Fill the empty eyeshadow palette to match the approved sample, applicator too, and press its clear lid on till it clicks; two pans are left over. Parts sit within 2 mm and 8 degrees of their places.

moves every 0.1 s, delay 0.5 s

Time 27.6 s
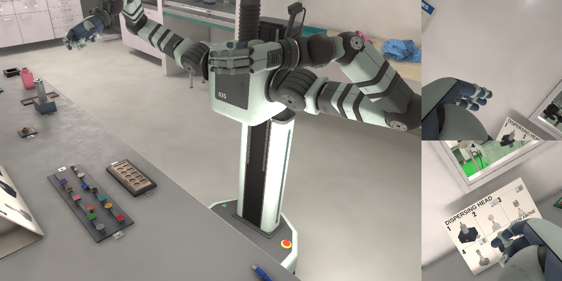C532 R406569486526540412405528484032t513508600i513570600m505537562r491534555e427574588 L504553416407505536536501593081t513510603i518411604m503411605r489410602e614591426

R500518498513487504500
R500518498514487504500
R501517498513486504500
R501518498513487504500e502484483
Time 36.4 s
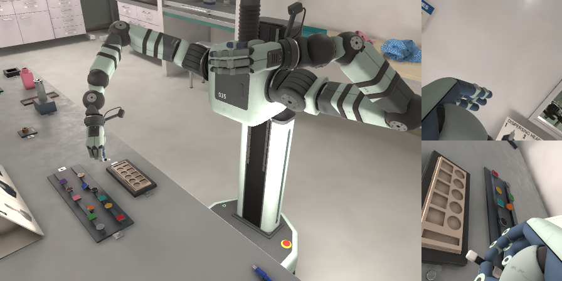C532 R409661478501600495519495402000t515530590i516545592m505538554r491536548e416578563 L504553416407505536536501593081t513510603i518411604m503411605r489410602e614591426

R515504502500483499500
R510508502500486500500
R506510502500491500500
R502507501500496500500
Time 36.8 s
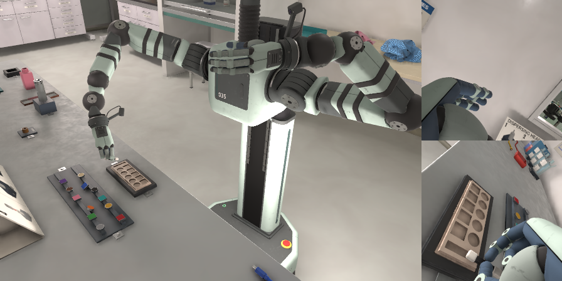C532 R416661479502600495544495410000t515530590i516545592m505538554r491536548e416577560 L504553416407505536536501593081t513510603i518411604m503411605r489410602e614591426

Re498505499
hold
hold
R500500500503500497500
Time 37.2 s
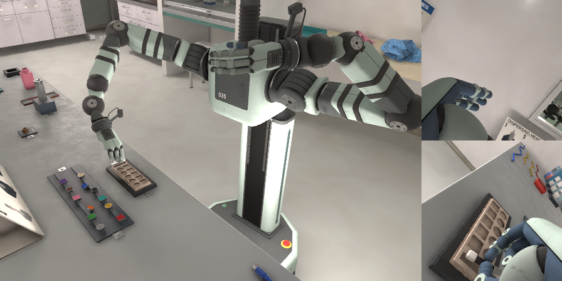C532 R420664479503600496562495421000t515530590i516545592m505538554r491536548e416577555 L504553416407505536536501593081t513510603i518411604m503411605r489410602e614591426

R500501499505501494500
R500502498506501493500
R499502498506502493500
R500502499
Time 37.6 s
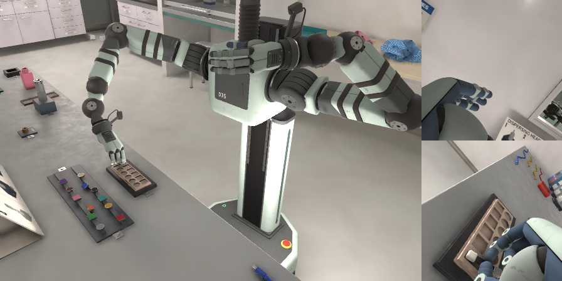C532 R420665479504600496562495422000t515530590i516545592m505538554r491536548e416578555 L504553416407505536536501593081t513510603i518411604m503411605r489410602e614591426

R500503501
R501503502
hold
R502500502
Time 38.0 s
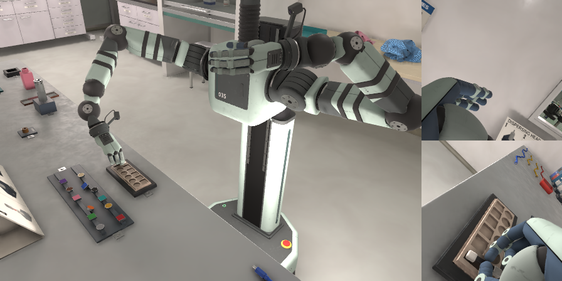C532 R420666478513599504561496421000t515530590i516545592m505538554r491536548e415579550 L504553416407505536536501593081t513510603i518411604m503411605r489410602e614591426

R502500503
R501500504
R500500504
R499499503
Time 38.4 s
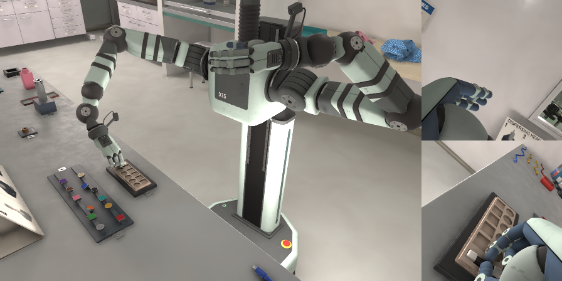C532 R420667478514599505560496420000t515530590i516545592m505538554r491536548e415580549 L504553416407505536536501593081t513510603i518411604m503411605r489410602e614591426

R499499502
R499500500
hold
hold
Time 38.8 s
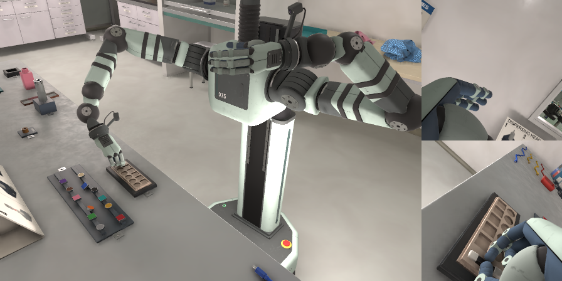C532 R421667479514599505560496420000t515530590i516545592m505538554r491536548e415580550 L504553416407505536536501593081t513510603i518411604m503411605r489410602e614591426

hold
Rt500502499i500498499
R500499501t499500500i500499500
Rt500499500i500501500
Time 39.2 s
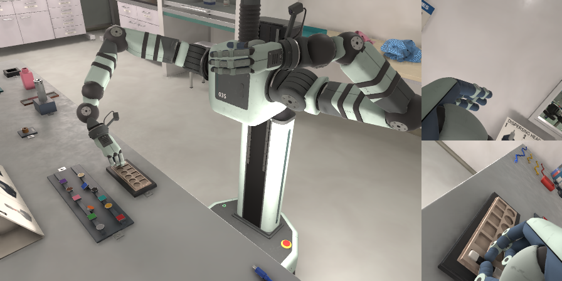C532 R420667479514599505560496420000t515530590i516545592m505538554r491536548e415580550 L504553416407505536536501593081t513510603i518411604m503411605r489410602e614591426

hold
Rt500498500i500502500
Rt500497500i499505500m500500502r500499502
Rt500493501i499508500m500499505r500499504
Rt500491500i499510500m500499506r500499505
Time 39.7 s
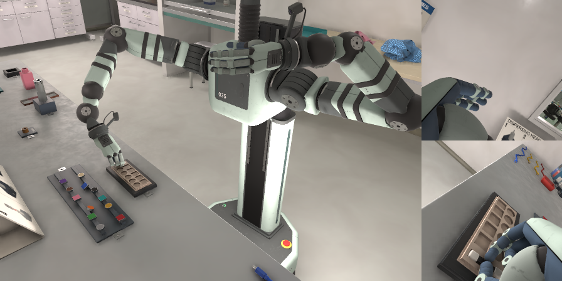C532 R420667479514599505560496420000t514530590i516545592m505538554r491536548e415580550 L504553416407505536536501593081t513510603i518411604m503411605r489410602e614591426

Rt499489501i498511500m500500505r500499504
Rt499493501m500500503r500499503
Rt499497500m500500502
hold
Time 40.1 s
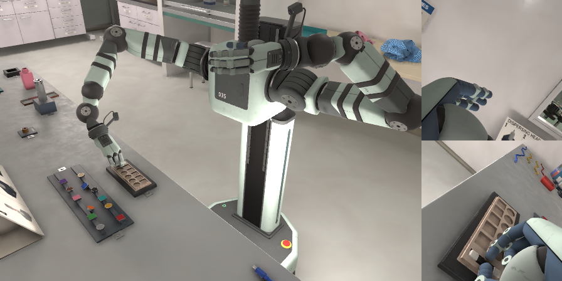C532 R420667479514599505560496420004t514527590i515550592m505537556r491535550e415580550 L504553416407505536536501593081t513510603i518411604m503411605r489410602e614591426

Rm500500501r500500501
R500499500
hold
hold
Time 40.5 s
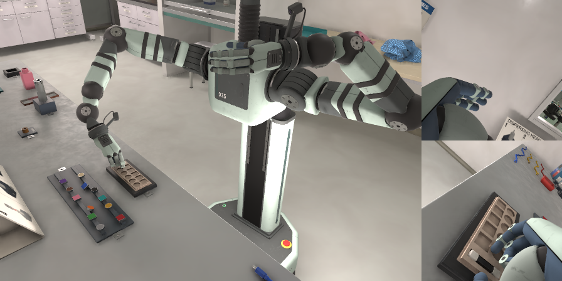C532 R420667479514599505560496420019t514517591i514561592m505537562r492534555e415580550 L504553416407505536536501593081t513510603i518411604m503411605r489410602e614591426

R501498501
hold
R500496501
R500493501
R501490498500503499500
R501488492500508498500
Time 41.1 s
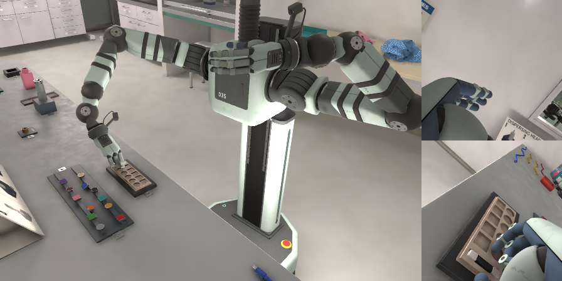C532 R420667479514599505560496420019t513517591i514561592m505537562r491534555e415580550 L504553416407505536536501593081t513510603i518411604m503411605r489410602e614591426

R501490486500513498500
R502494482501516498500
R502498479501518497500
R502499477500519497500
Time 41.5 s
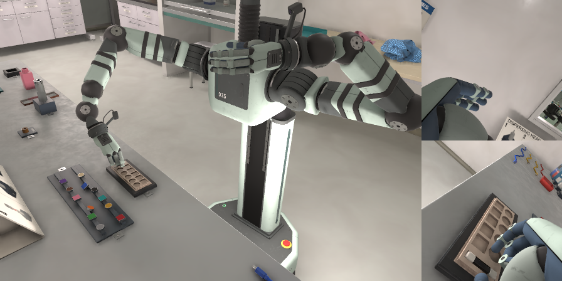C532 R420665479514599505560496420019t513517591i514561592m505537562r491534555e416579551 L504553416407505536536501593081t513510603i518411604m503411605r489410602e614591426

R502500478500520498500
R502499478500520498500
R502499478500519497500
R503499479500519497500
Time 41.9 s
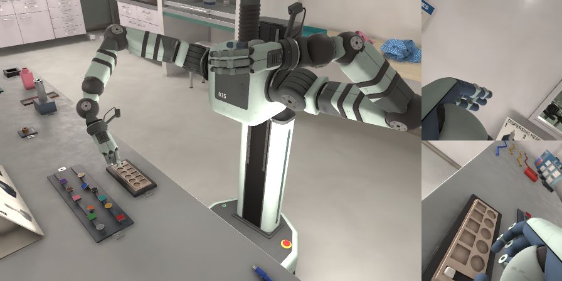C532 R421662472518598503542494410019t513517591i514561592m505537562r491534555e415580551 L504553416407505536536501593081t513510603i518411604m503411605r489410602e614591426

R503500479500519497500
R502500478500519498500e500506488
R502500478500519498500
R502500478500520497500
